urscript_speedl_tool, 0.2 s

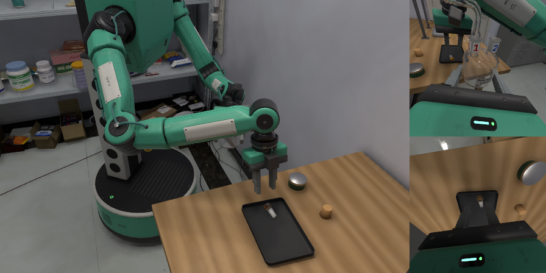R 170 631 631, 10 98 -19, 92 -1 39, 36. L 81 600 809, -10 21 -97, -100 0 10, 69. Camera 711, 1 59 81, 100 -1 0

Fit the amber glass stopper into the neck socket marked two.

speedl(in_tool([-0.007, 0.009, 0.054, 0.02, -0.03, -0.05]), a=5) # right
rq_move(172) # right
speedl(in_tool([0.000, 0.000, 0.000, 0.00, 0.00, 0.00]), a=5) # left
rq_move(119) # left
